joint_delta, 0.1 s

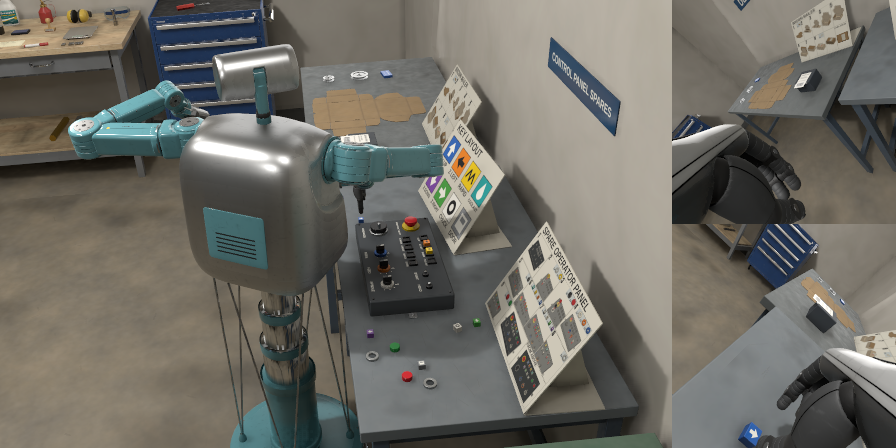R joints 73 25 -105 92 33 -47 67, 491 -49 63, 0 0 -100, 90 44 0, 19, tips 16 23 124, 15 71 126, 6 43 74. L joints 96 113 -83 139 79 -64 29, 312 420 319, 0 1 -100, -100 -1 0, 8, tips 15 -35 125, 24 -58 125, 6 -59 126. Torso joints 416. Base. Camera -1421 -938 1304, 76 39 -53, 43 -90 -6

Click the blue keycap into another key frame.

R484495498483487515498492t500507499i500492498m500500498 L500500500500500500500501t500501500i500499501m500500500 B500500500
